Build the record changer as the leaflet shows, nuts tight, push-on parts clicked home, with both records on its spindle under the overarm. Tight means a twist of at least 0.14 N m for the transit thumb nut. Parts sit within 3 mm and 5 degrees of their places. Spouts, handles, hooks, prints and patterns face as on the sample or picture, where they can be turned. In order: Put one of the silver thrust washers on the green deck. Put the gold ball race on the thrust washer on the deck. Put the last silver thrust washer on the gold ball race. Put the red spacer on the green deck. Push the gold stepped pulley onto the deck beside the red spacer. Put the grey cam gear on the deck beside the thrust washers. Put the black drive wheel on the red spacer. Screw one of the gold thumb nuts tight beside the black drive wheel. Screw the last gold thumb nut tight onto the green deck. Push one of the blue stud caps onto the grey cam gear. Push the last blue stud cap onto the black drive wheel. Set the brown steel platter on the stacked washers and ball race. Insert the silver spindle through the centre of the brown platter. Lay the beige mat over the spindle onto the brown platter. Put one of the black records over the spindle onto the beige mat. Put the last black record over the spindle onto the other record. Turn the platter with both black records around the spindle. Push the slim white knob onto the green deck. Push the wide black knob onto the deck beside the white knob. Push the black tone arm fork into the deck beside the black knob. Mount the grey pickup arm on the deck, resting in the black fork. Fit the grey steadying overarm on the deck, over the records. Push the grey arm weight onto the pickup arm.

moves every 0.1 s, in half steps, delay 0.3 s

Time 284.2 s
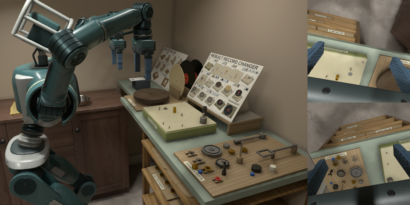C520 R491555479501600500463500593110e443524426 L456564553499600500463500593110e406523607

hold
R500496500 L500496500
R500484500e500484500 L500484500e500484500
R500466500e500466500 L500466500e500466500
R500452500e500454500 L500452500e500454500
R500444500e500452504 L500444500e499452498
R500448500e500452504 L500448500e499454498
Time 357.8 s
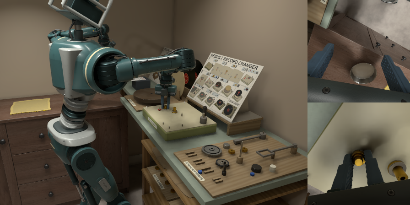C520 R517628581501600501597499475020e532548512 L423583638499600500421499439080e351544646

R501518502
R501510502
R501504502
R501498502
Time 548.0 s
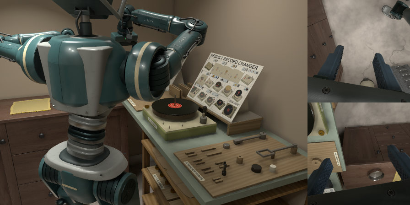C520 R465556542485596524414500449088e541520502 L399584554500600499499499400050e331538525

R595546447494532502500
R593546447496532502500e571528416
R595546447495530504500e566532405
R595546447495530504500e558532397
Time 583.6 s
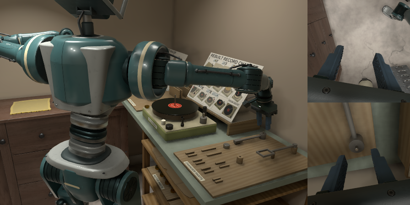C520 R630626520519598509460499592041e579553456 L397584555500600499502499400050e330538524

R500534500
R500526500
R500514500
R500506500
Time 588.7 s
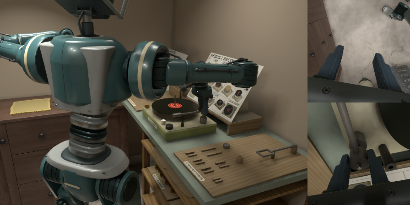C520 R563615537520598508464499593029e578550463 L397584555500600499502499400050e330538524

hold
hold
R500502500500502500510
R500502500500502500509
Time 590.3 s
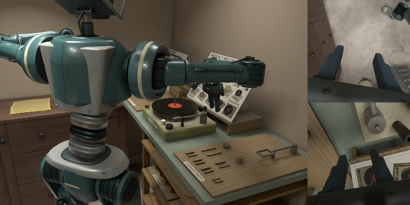C520 R577609529520598508467499594038e580546454 L397584555500600499502499400050e330538524

R607500444500508500500
R605500445500506500500
R604502443499506498500
R604500443499508498500
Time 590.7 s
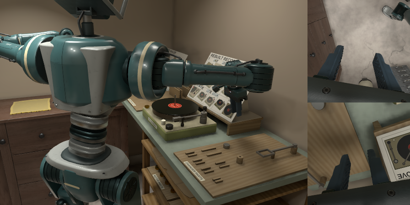C520 R599609517520598506472499596030e581546441 L397583555500600499502499400050e330538524

R607500444502508499500
R605500445502508499500
R602506444499508498500e502496506
R599518447499506498500
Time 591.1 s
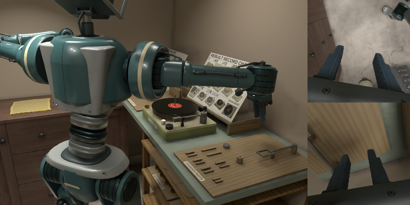C520 R618609506520598505477500597030e580546434 L397584555500600499502499400050e330538524

R591536453500506500500
R576560459500506500500
R552564474
R527550486499502498500
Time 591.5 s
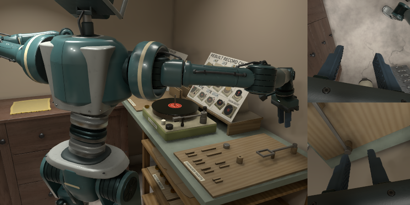C520 R642611493521598505482499598030e580546435 L397584555500600499502499400050e330538524

R509528496
hold
hold
hold
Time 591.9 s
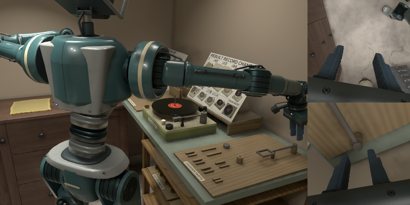C520 R651623488521598504485499599030e581551443 L397584555500600499502499400050e330538524

hold
hold
R498500501
hold
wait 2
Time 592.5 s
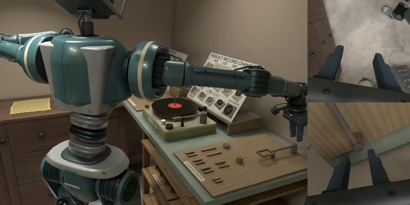C520 R651623488521598504485499599030e581551443 L397584555500600499502499400050e330538524

R501514502
R503528501500498500500
R501536502
R501534502
R500526500
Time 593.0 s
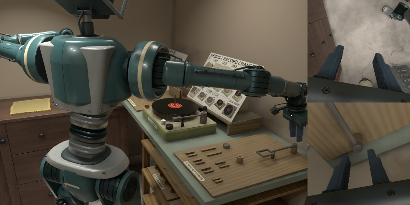C520 R651624488521598504485499599030e580551444 L397584555500600499502499400050e330538524

R500516500
hold
hold
R500500500500500500470
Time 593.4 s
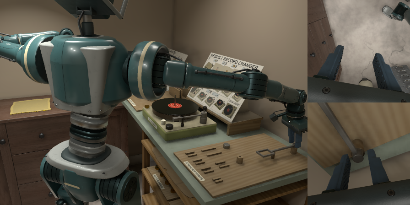C520 R651631488521598504484500599030e580555446 L397584555500600499502499400050e330538524

hold
hold
R500500500
hold
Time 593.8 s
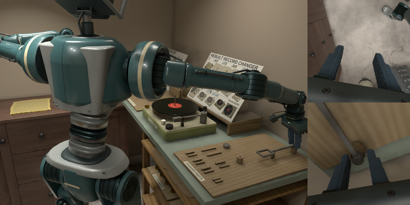C520 R651632488521598504484500599025e580555447 L397584555500600499502499400050e330538524

hold
R500480500
R498460501
R493442505500502500500
R485434511500504500500
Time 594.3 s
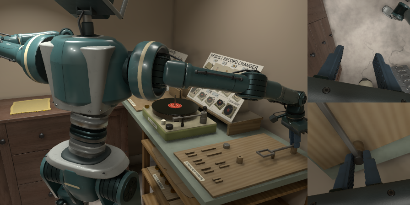C520 R651632488521598504484500599016e580555447 L397584555500600499502499400050e330538524

R467418525501508502500
R454406535500514500500
R441406545500518500500
R431416551500520500500
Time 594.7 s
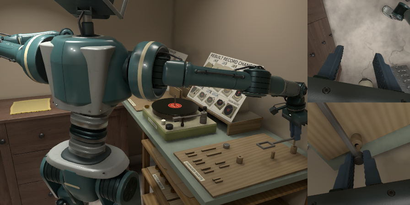C520 R650621489521598504485500599016e581550442 L397583555500600499502499400050e330538524

R420440558499522503500
R411462566499524503500
R406482570500526500500e501488532 Le500502500
R404494571500528500500
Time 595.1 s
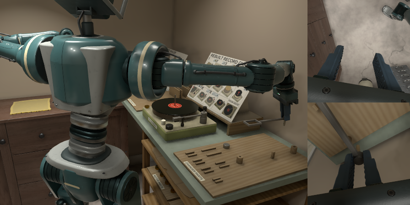C520 R638602498522598502497499600016e581545438 L397584555500600499502499400050e330538524

R402500570501528502500
R402502572501528502500
R402500572501528502500
R401500573500528500500
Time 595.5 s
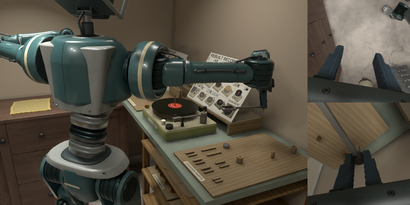C520 R622597510522598498513499599016e581543443 L397584555500600499502499400050e330538524

R401500573500528500500
R402500572501526502500
R402500572501528502500e474496581
R402502572500528500500e467494586
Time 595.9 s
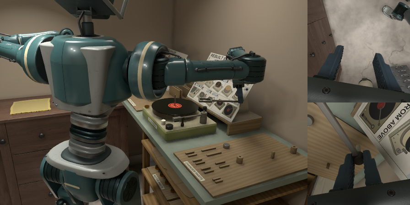C520 R599597527520598494535499594016e580543456 L397584555500600499502499400050e330538524

R409506567500526500500
R418514559501522502500
R447522538501514502500
R476526519
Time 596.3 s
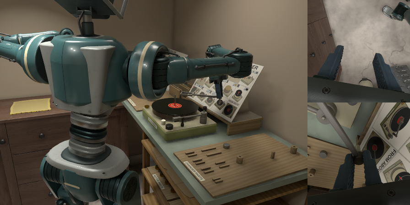C520 R578597543518598490553499585016e574542474 L397583555500600500502500400050e330538524

R495518504500502500500
hold
hold
R500508500
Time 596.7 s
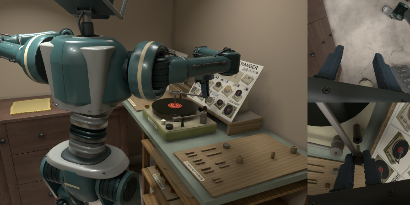C520 R566601552516598488562500579016e569544484 L397584555500600499502499400050e330538524

R499516503500502500500
R499520503
R501516502
R502510499
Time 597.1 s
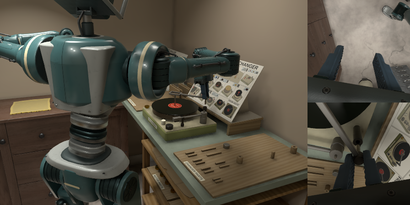C520 R566603552516598488562500578016e569545484 L397584555500600499502499400050e330538524

hold
R500500500
hold
R500500500
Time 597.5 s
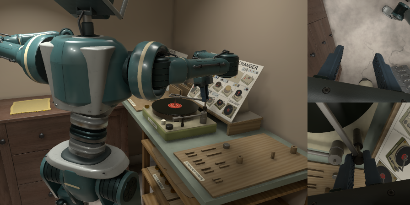C520 R566606552516598487563500578016e568546485 L397584555500600499502499400050e330538524

R500508500
R500518500
R500526500
R500526500
R500522500
R500514500
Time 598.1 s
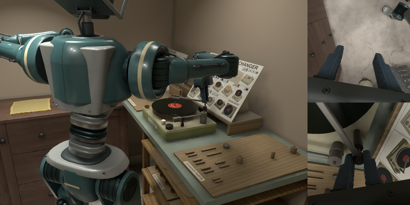C520 R566608552516598487563500578016e568547485 L397584555500600499502499400050e330538524

R498506501
hold
hold
hold
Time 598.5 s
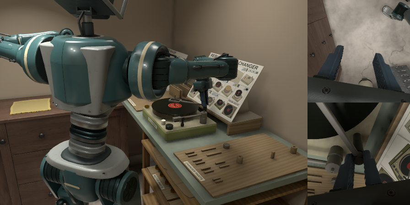C520 R566612552516598487563500578016e568549485 L397584555500600499502499400050e330538524

R500498500
R500496500
hold
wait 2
R500498500499500498500
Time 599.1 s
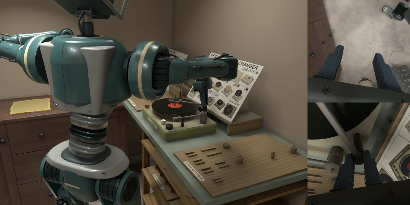C520 R566612552516598487563500578016e568549485 L397584555500600499502499400050e330538524

R498498501498500494500
R498500501496500491500
R498500501496500491500
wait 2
R498500501501500497510
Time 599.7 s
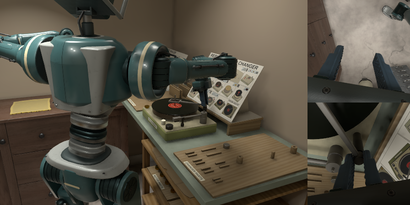C520 R566612552519597486563499578016e567549487 L397583555500600499502499400050e330538524

hold
hold
R501500502500500500500
R502498499
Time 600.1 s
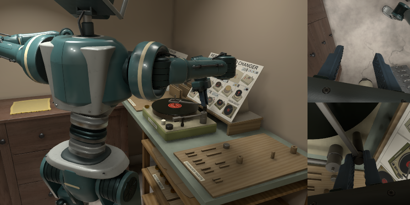C520 R566612552522596485563498578018e567549487 L397583555500600499502499400050e330538524

R503482497
R503466488501500502500
R514468455502500506500
R525480420506498508500
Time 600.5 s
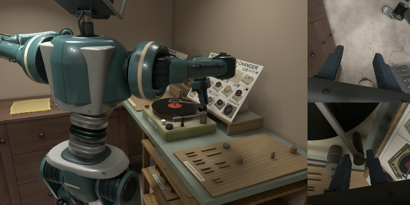C520 R566612552522596485563498578026e567549487 L397584555500600499502499400050e330538524

R533492399507498512500
R533498395508498514513
R532502395508500514500
R532504395508500514500
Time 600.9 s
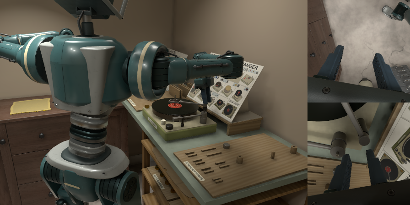C520 R569606544519597487562498578026e573546477 L397584555500600499502499400050e330538524

R531516400507498512500
R529534405507498512500
R525560420505498511500
R521580432504500509500
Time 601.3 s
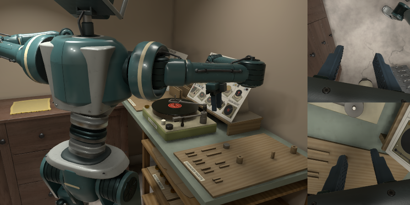C520 R575606522510599494562498579039e580546451 L397584555500600499502499400050e330538524

R517588443503500507500
R514580451504500505500
R509558470
R505536485501500502500
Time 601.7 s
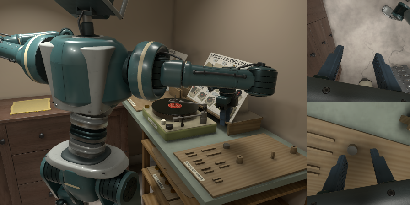C520 R581617504503600499561499579039e580547431 L397584555500600499502499400050e330538524

R502516499
hold
R500500500
hold
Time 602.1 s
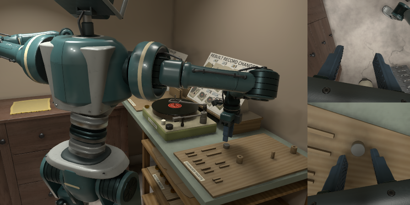C520 R583630497501600501561499579039e579548427 L397583555500600499502499400050e330538524

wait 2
R498514501
R496528502
R497536499
R499534498
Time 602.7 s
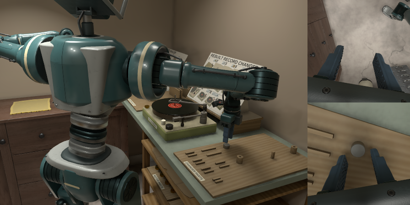C520 R583631497500600501561499579039e579548427 L397584555500600499502499400050e330538524

R500526500
R498516501
R500506500
hold
